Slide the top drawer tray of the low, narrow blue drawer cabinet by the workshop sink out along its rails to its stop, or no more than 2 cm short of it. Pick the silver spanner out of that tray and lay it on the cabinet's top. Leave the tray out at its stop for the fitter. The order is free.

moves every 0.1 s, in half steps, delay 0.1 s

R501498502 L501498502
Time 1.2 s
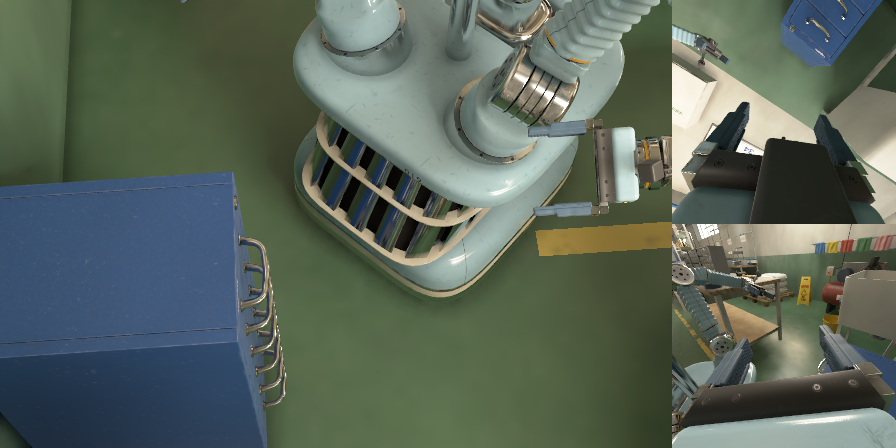C562 R448805506572512432434484427094e466796597 L556823437401515501506542409094e608798515

L494502502496502499500
L485506500491504499494
L470516499483510499500
L453526498474514497495
L443534497467518495500
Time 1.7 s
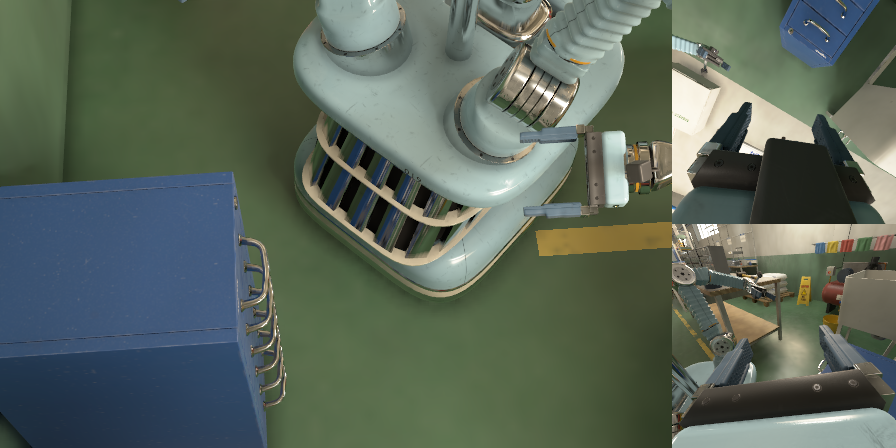C562 R448805506572512432434484427094e466796598 L551825437401516504502535406083e608798514

L436538497465520494495
L436540497463520495500
L434540497463520495495
L434540497463520495500
L436540497463520495495
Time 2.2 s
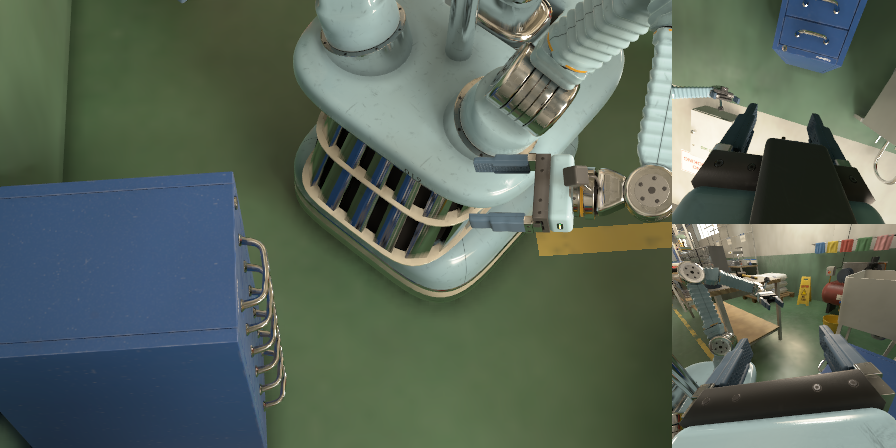C562 R448805506572512432434484427094e466796598 L536835436404523515486505401073e607796503

L436540495463520495500
L436540495463520495496
L436540495463518495500
L436540495461518495495
L436540495463520495500
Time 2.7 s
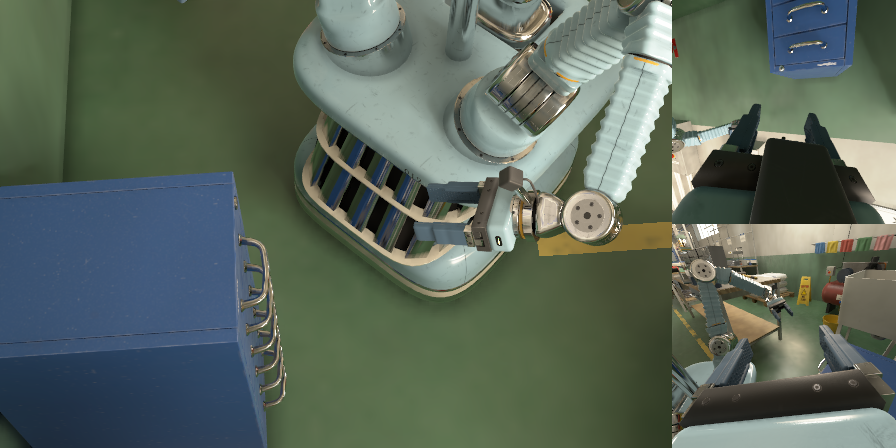C562 R448805506572512432434485427094e466796598 L519846434408533522469475408059e600795491

L436540495463520495495
L438540494463520495500
L438540494461520497495
L437540492463518497500
L435540493463518495495
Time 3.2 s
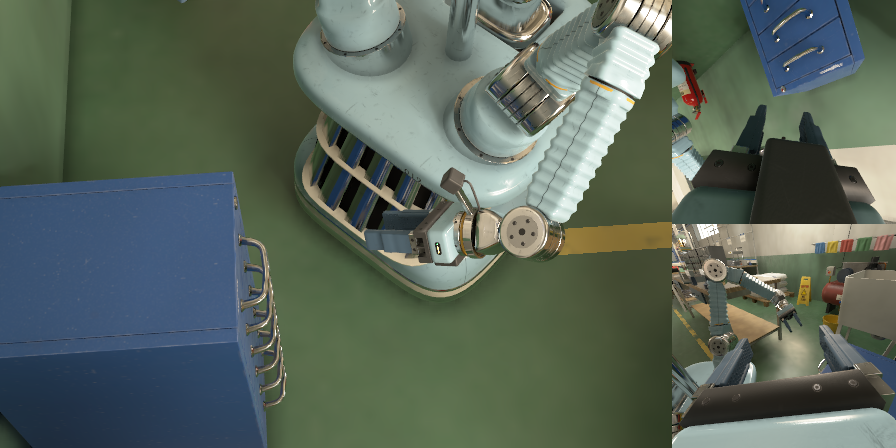C562 R448805506572512432434485427094e466796598 L503857433414544526453450427049e591794480

L436540495463518495500
L435540493461520495495
L437540492461520495500
L437542492463520495494
L435542493463518495500
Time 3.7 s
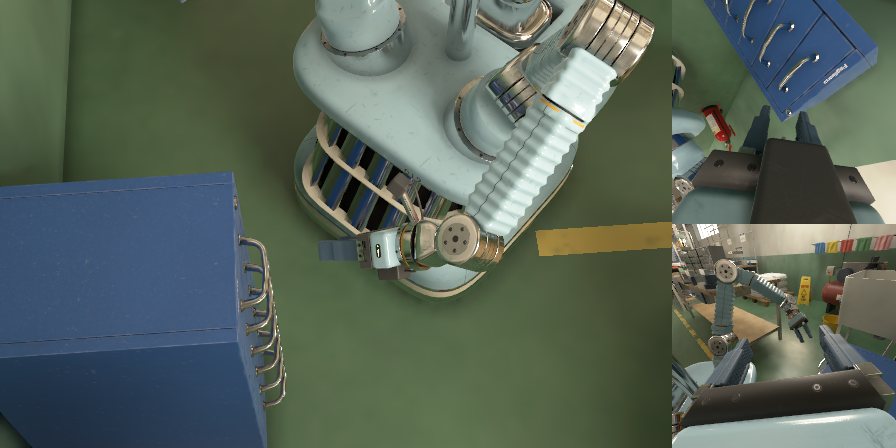C562 R448805506572512432434485427094e467796598 L487868431421556524440434456033e579795472

L433544493463520495500
L432548496463518497500
L429554501465518496500
L432554504472514496500
L442548509480510498500
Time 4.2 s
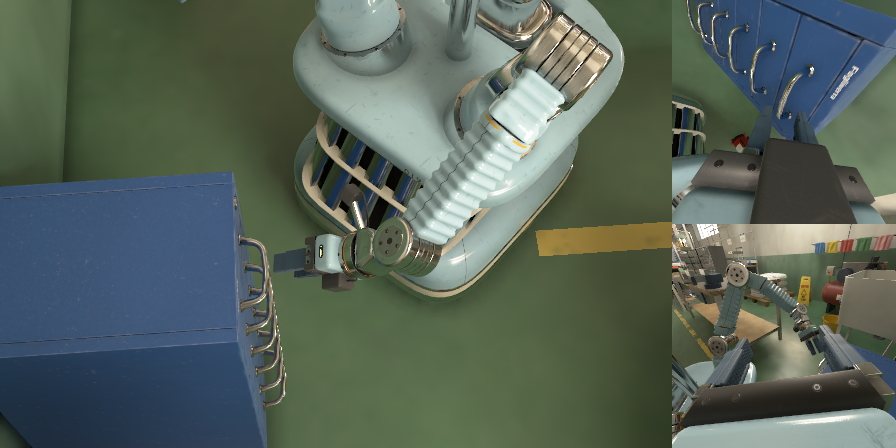C562 R448805506572512432434485427094e467796598 L470880430427566518432428488033e565798465

L457540509489504499500
L466532506
L478520505
L490508503
hold
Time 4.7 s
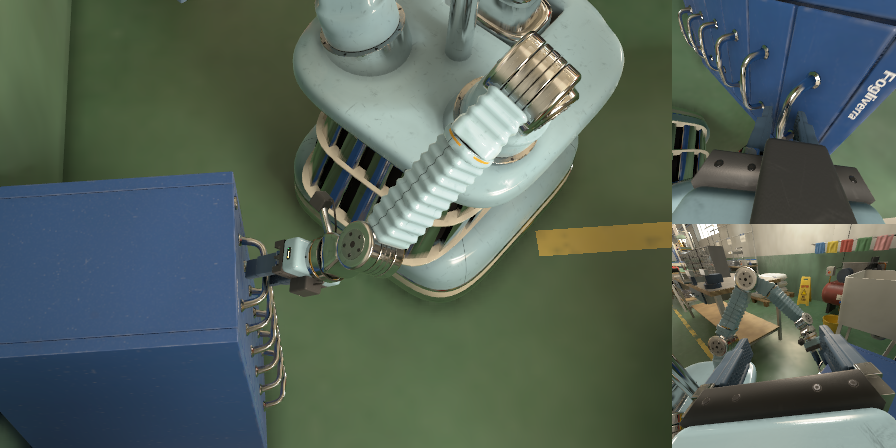C562 R448805506572512432434485427094e467796598 L460889431428568516431428495033e555802460

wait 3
L502494501
hold
hold
L502496499
hold
hold
L501500504498500501493
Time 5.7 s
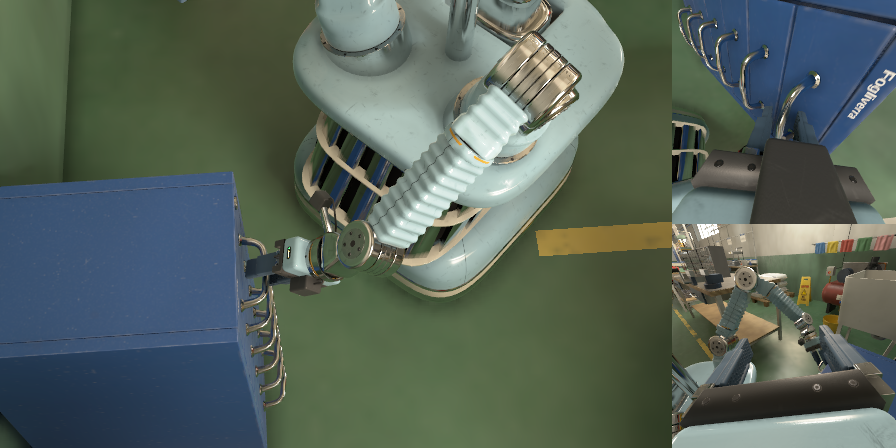C562 R448805506572512432434485427094e467796598 L460889431428568516431428495033e555802460

L500504506498500501467
hold
hold
hold
L502498501
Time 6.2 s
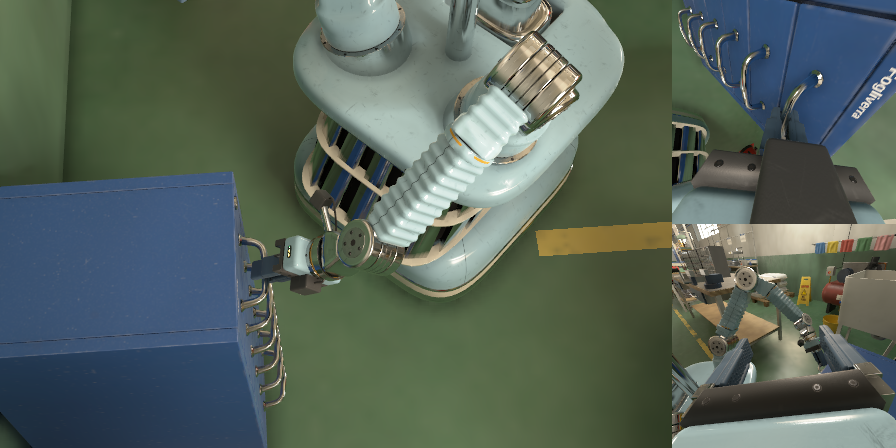C562 R448805506572512432434485427094e467796598 L460890432428568515431428495012e555802460

L513498502
L530498503
L558498505
L582500508501500498500
L601500509
R502496499 L612500510503500495500
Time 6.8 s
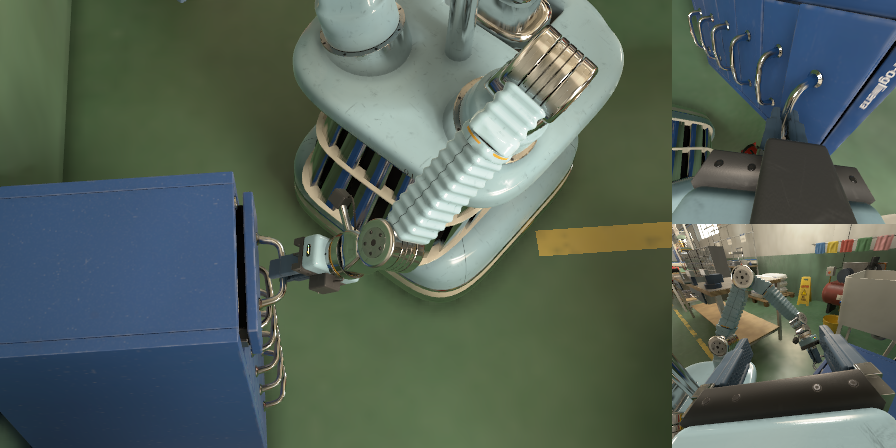C562 R448805506573512432434485427094e467796598 L470890432428568515431427496012e562800462

L616500510
L616500510502500493500
L614500509502500493500
L614500509502500493500
L616500510
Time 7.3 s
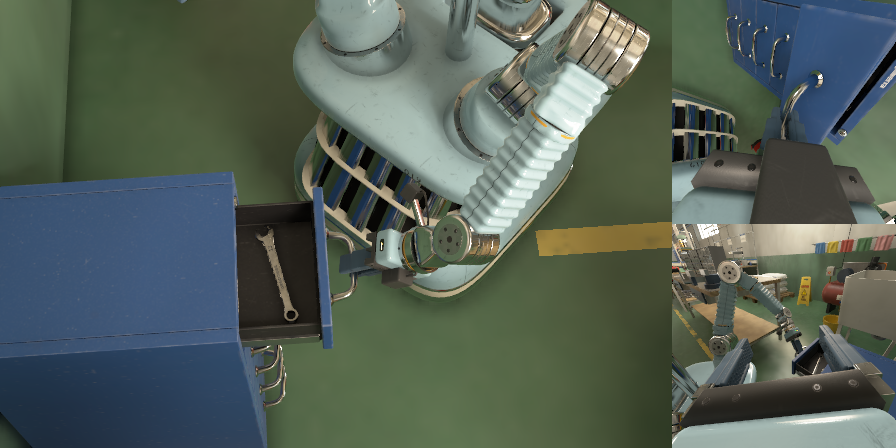C562 R448805506573512432434485427094e466796598 L497890434429569515430429495012e579796470

L616502510502500493500
L616502510
L614502509502500493500
L605502510
L593502509
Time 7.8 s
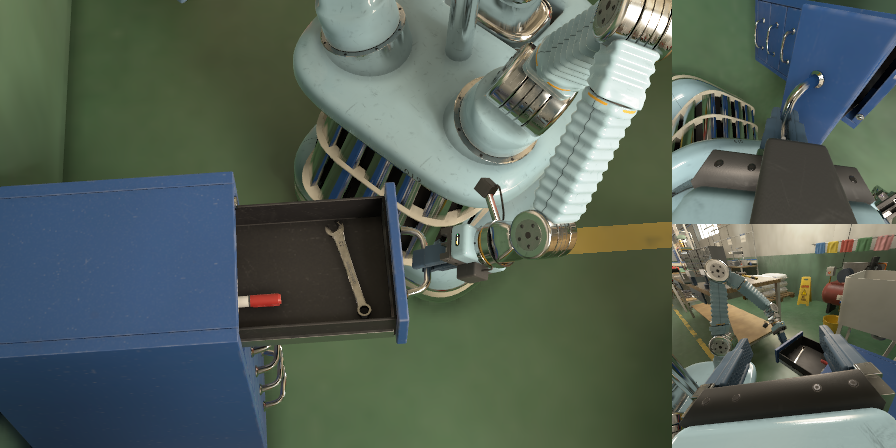C562 R448805506573512432434485427094e466796597 L522890436431571515428431495012e592794481

L571502507501500496500
L550502506
L525502505
L511502503501500496500
L511502503
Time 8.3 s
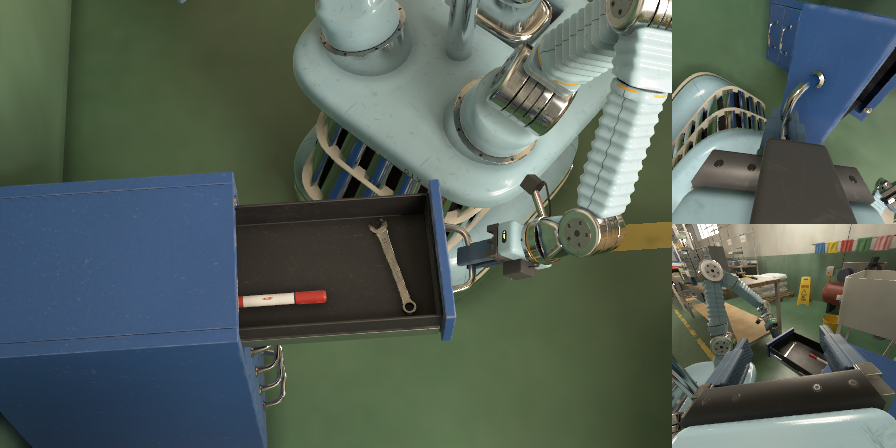C562 R448805506572512432434485427094e466796597 L539890438432571515427431495012e596794486

hold
hold
L511502503501500496521
hold
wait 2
L504492499499500498500
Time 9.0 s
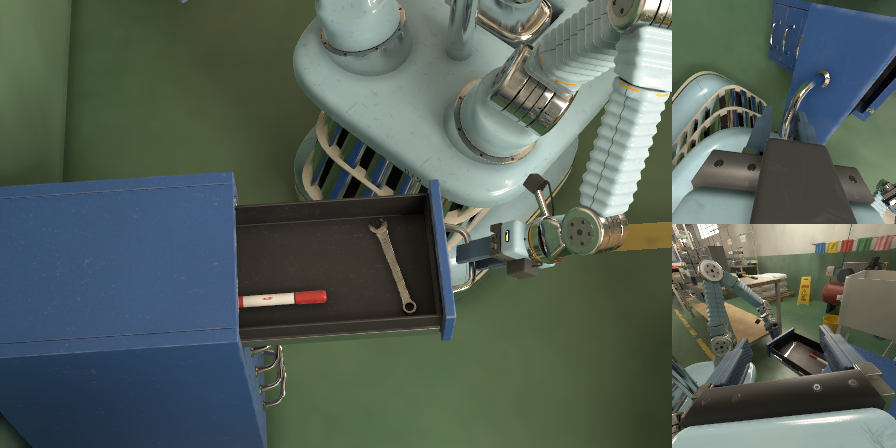C562 R448805506573512432434484427094e466796598 L541890438433572516426432495033e596794486

R501498502 L513480496499498496500
L522462495495494491500
L528442496489490485500
L522430504485488477500
L509426514482484474500
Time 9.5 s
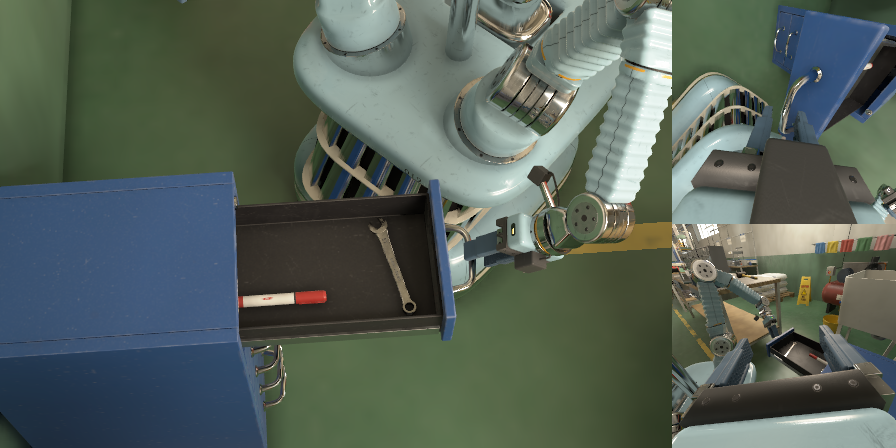C562 R448805506572512432434485427094e466796598 L544884437437577511423437494033e600794494

L490436522480482470500
L474446525480480470500
L461462524480480470500
L451474525480480470500
L445484525480480470500
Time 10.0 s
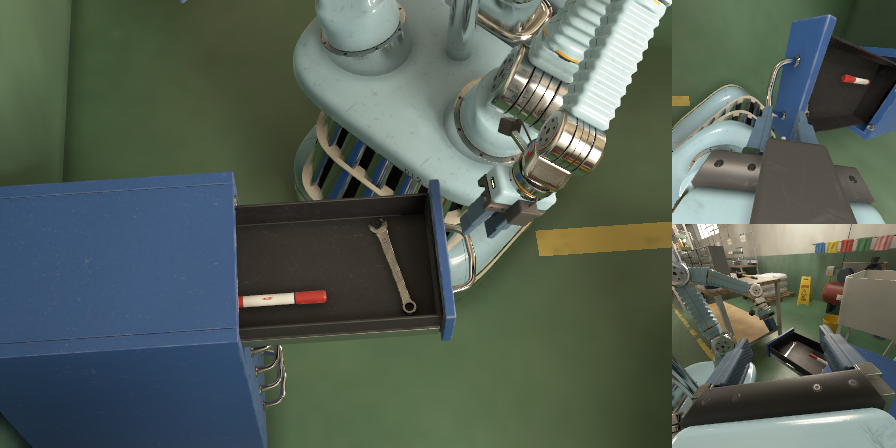C562 R448805506572512432434484427094e466796597 L541870442457590489411456490033e602795516

L438492523481482472500
L435498520479482473500
L436504515481482472500
L440512508480480470500
L443520499480480470500e422478451
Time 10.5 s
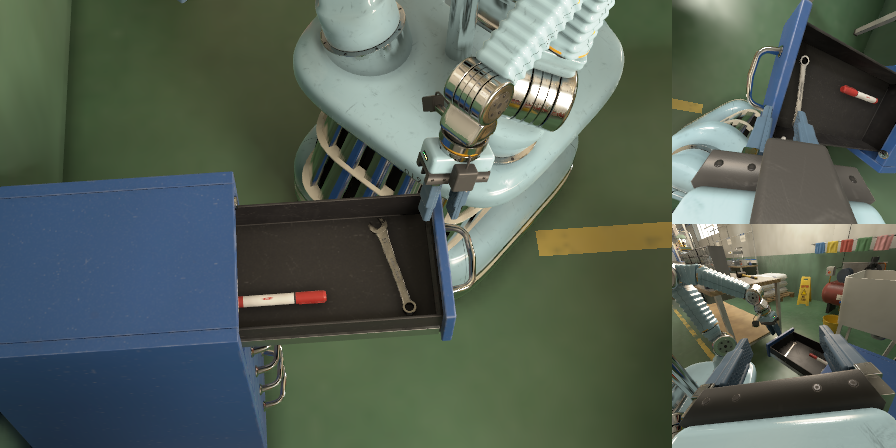C562 R448805506572512432434484427094e466796598 L528869446482594470405475482033e589791520

L449524491481482472500e419482441
L454526485482484476500e410488452
L463526482483486480500e402496482
L474524485487490485500e409502505
L484518488493494490500e433506512
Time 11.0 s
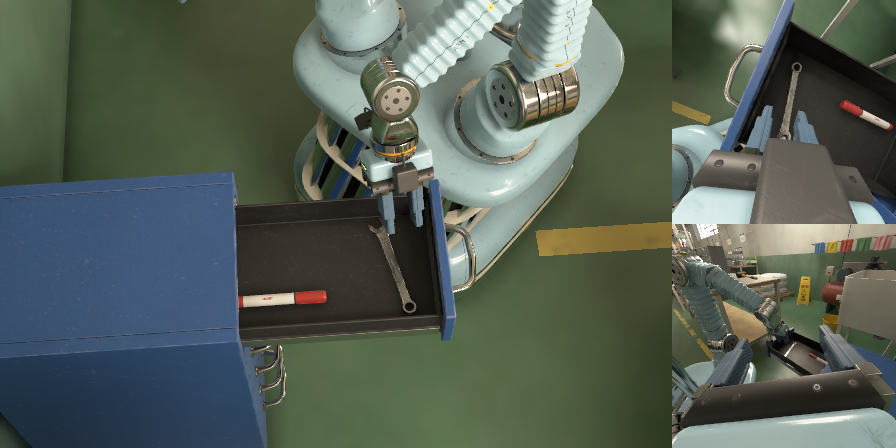C562 R448805506572512432434485427094e466796598 L515875444512588454406496467033e568788510

Le466504506
hold
hold
L502498501500500500500
hold
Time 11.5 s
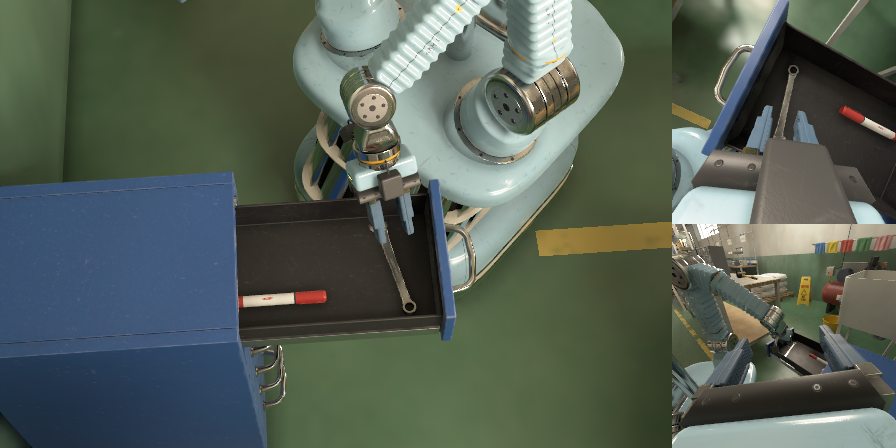C562 R448805506572512432434484427094e466796598 L512878442518586452406500465033e559788511

hold
L501506498
L501518491
L503536482500502500500
L505548475500504500500
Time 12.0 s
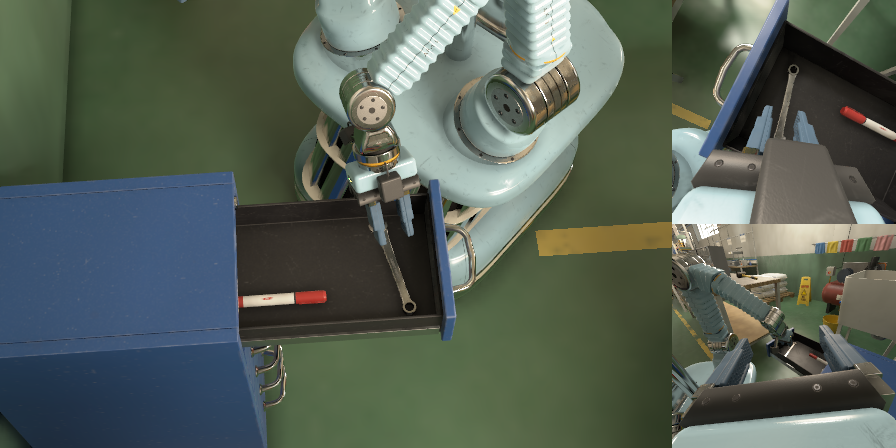C562 R448805506572512432434485427094e466796598 L512879442518586452406500465033e557789511

L507552475e460508485
L508548477500504500500
L505538482
L505530488
L503518495
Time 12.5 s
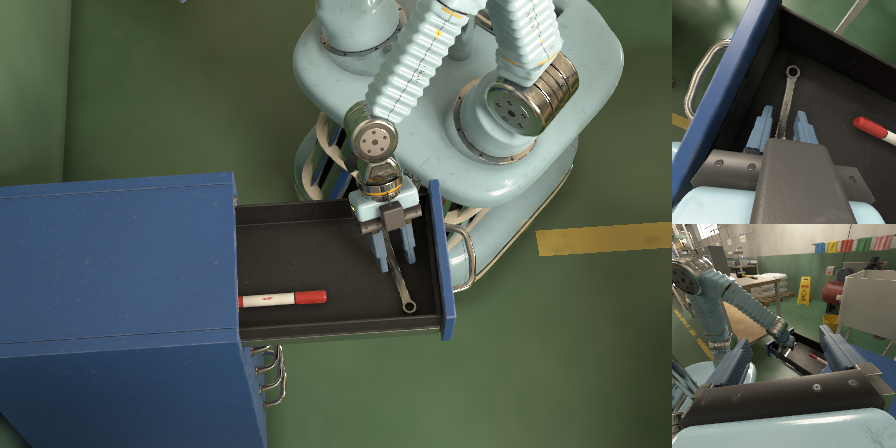C562 R448805506572512432434485427094e466796598 L513891436518586451405501467033e547791509

hold
hold
L502496499501500502467
hold
hold
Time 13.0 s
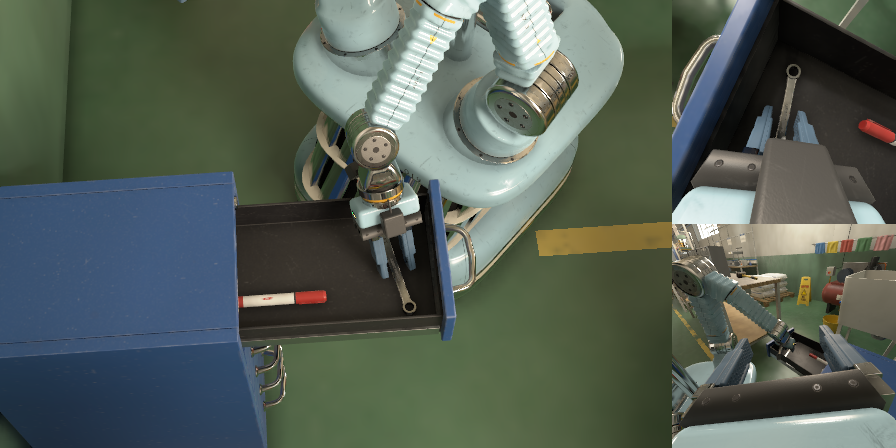C562 R448805506572512432434485427094e466796598 L514894435517586451405500467031e545791508

hold
hold
hold
L500484500
L500468500
L498440501
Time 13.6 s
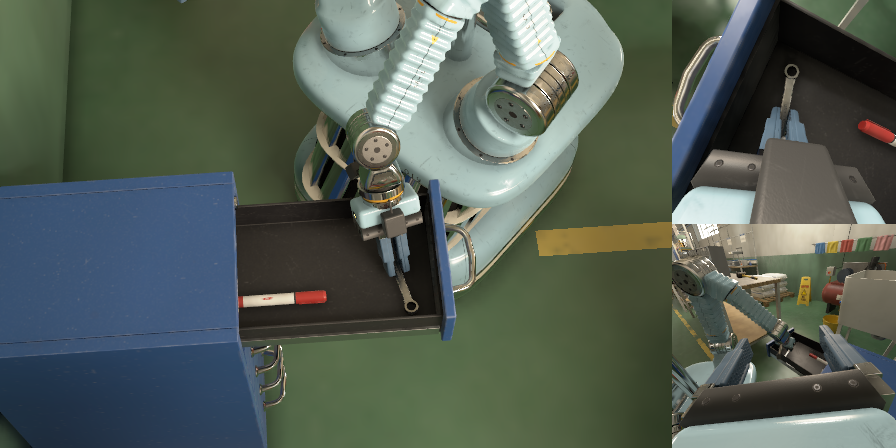C562 R448805506572512432434485427094e466796598 L514893435517586451405500467013e546791508

L496420499e559486495
L486406496e557488489
L479402492e540492488
L470404490e520498492
L468412491e503500495
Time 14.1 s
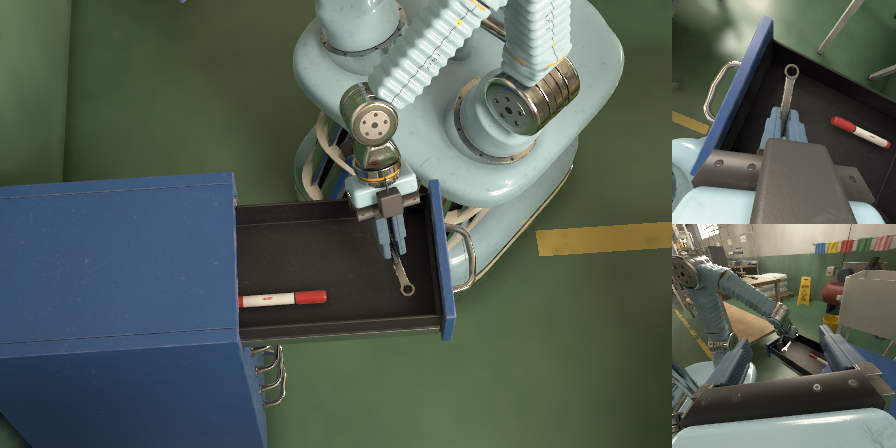C562 R448805506573512432434485427094e466796598 L511875434516586452405500468013e558788506

L472434492e493500498
L481454493e491500499
L493476496
L498488499
hold
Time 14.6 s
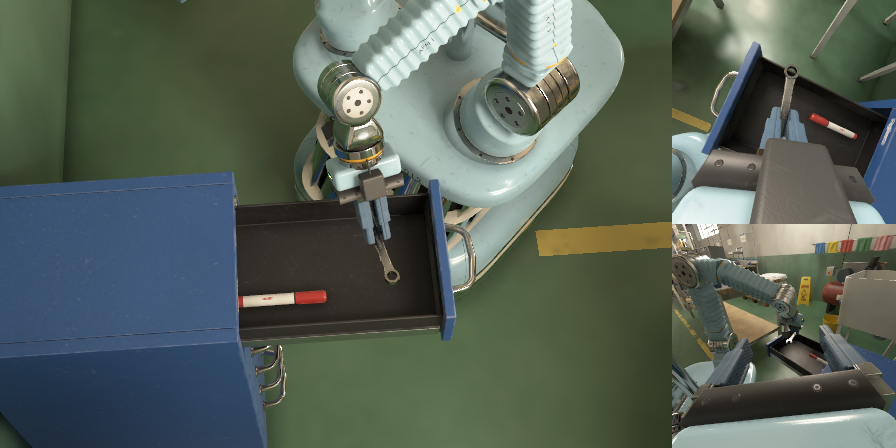C562 R448805506572512432434485427094e466796598 L505860433517586452405500467013e558788505

hold
hold
L485498498500504500500
L464498498500506500500
L432498498498510501500
L408498495498514501500
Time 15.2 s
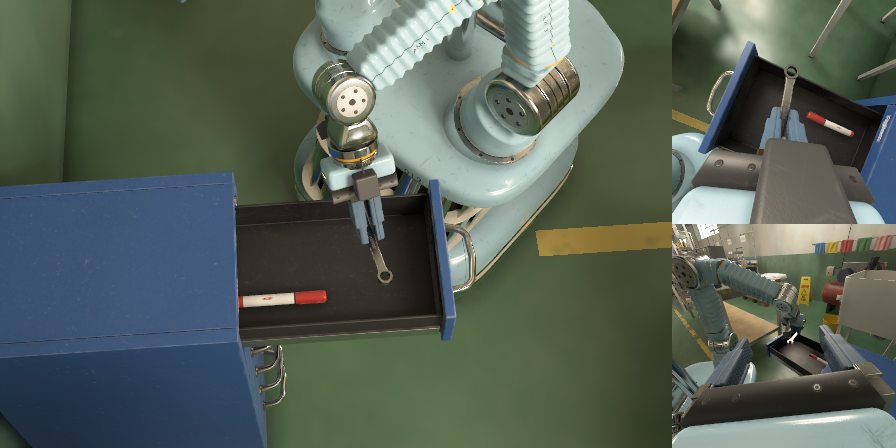C562 R448805506572512432434484427094e466796598 L502860432516586451405500469013e555789506

L391500494500518500500
L385500493501520502500e417526488
L381498495501520502500e419530483
L379498493499520502500e415538490
L379500493499520502500e405550504
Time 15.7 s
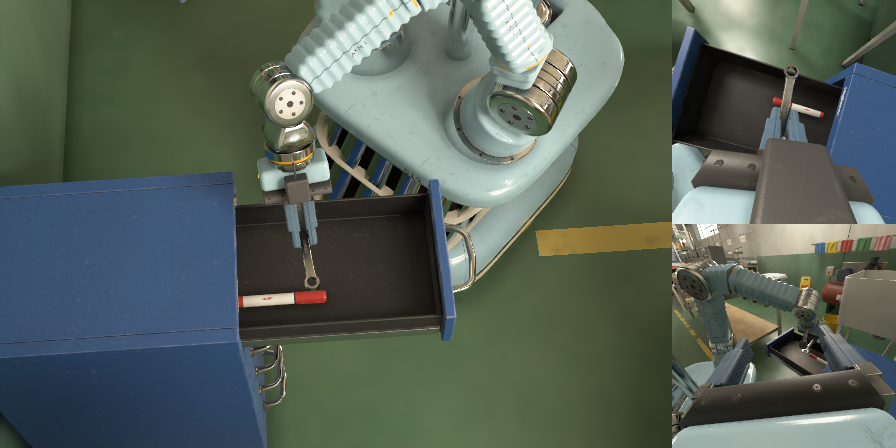C562 R448805506572512432434485427094e467796598 L479861431511586449402501481013e535794505

L381500493499520502500e406558506
L386500495501520502500e410562500
L396502494501518502500e419562494
L415512495499514502500e433558493
L436522497499510502500e450546492
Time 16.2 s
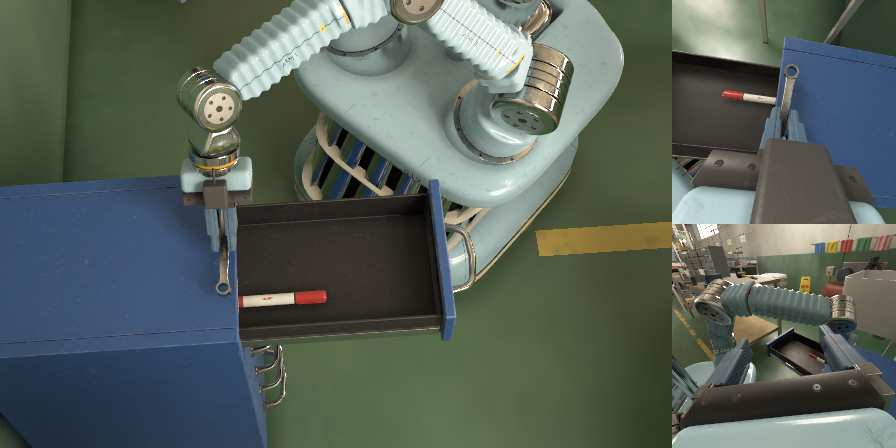C562 R448805506572512432434485427094e467796598 L448862429502586449400501498013e513808505

L462526499e469530495
L483522499e484514496
L496512501
hold
L502498501
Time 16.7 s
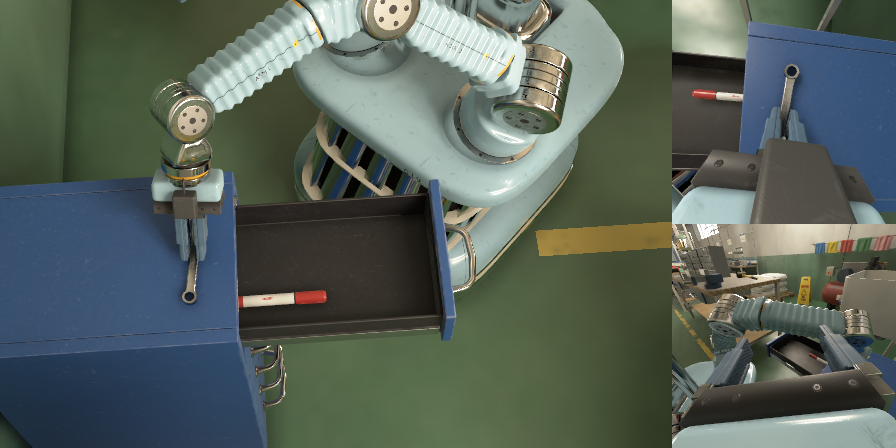C562 R448805506572512432434484427094e467796598 L438868429499586448400500502013e506815504

hold
hold
L502498499500500500524
hold
hold
hold
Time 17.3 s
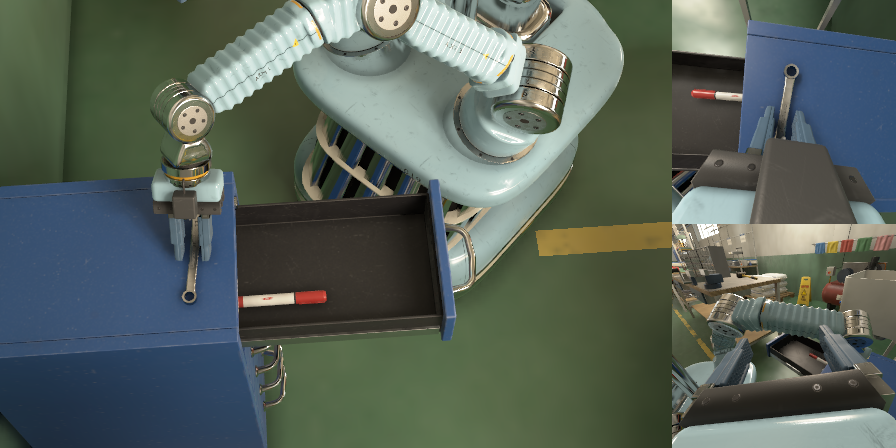C562 R448805506572512432434485427094e467796598 L438868429499586448400500502035e506815504

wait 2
L502490501
L502480506
L505462515
L510444524
L520430538500500500507
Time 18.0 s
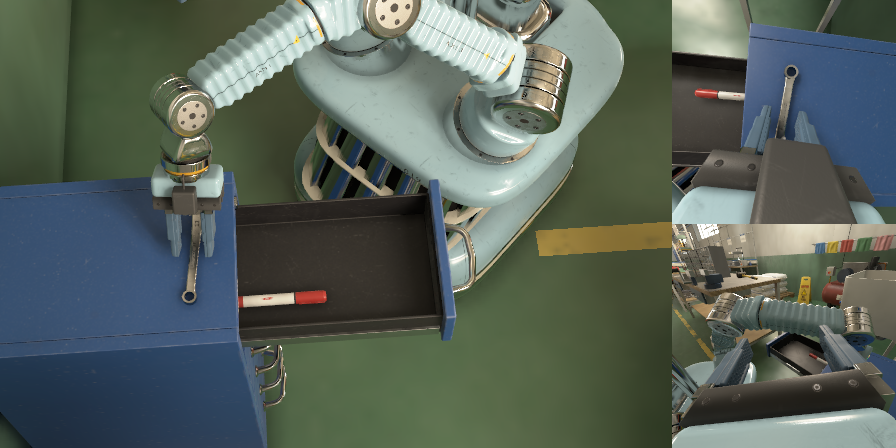C562 R448805506572512432434485427094e467796598 L438865430499586448400500502037e506814504

L531426547
L537428552500500500505
L538432549
L531446541e535476519
L524460530
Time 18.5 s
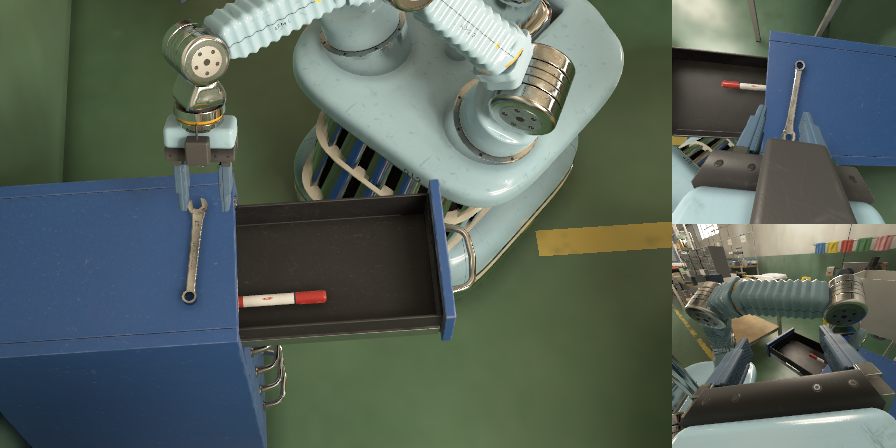C562 R448805506573512432434485427094e467796598 L445848441498586448400500502048e515807511

L515476516
hold
L504494501499500498503
hold
L502496501500500500500
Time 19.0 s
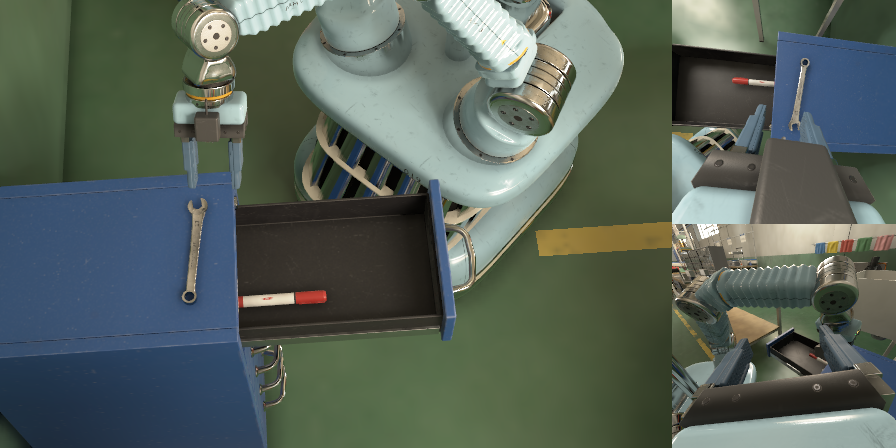C562 R448805506573512432434485427094e466796598 L448843445499586448400500502051e518804513

hold
hold
L502498499
hold
hold
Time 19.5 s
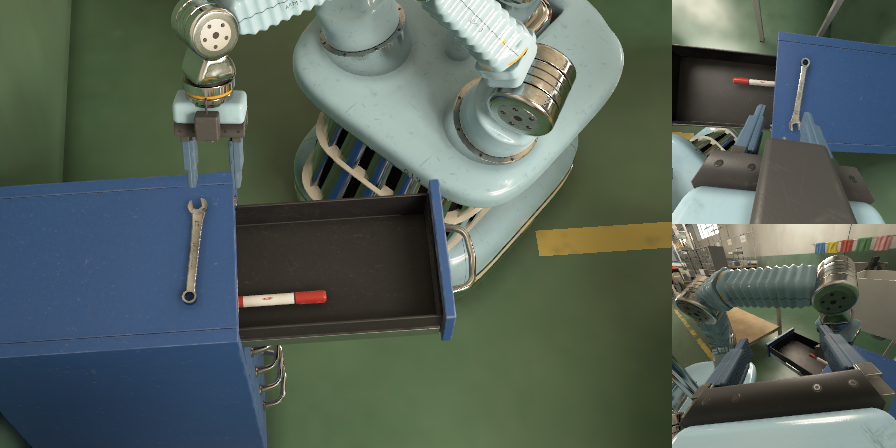C562 R448805506572512432434485427094e467796598 L448843445499586448400500502051e518804513

hold
hold
hold
hold
hold
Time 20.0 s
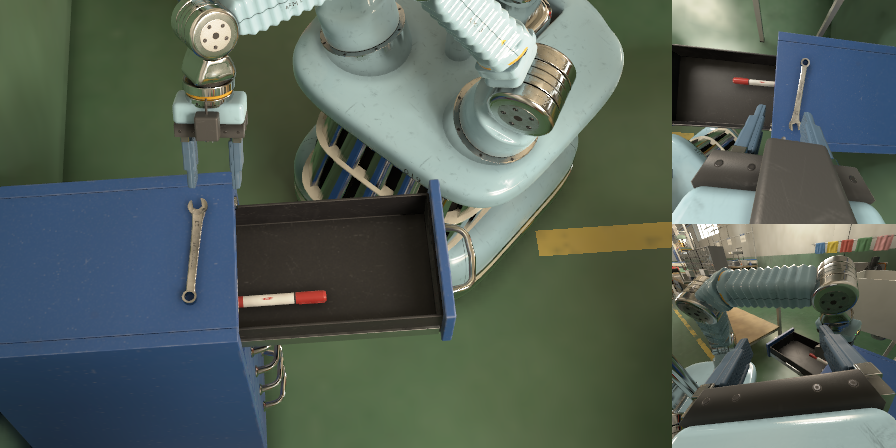C562 R448805506572512432434485427094e467796598 L448843445499586448400500502051e518804513

done
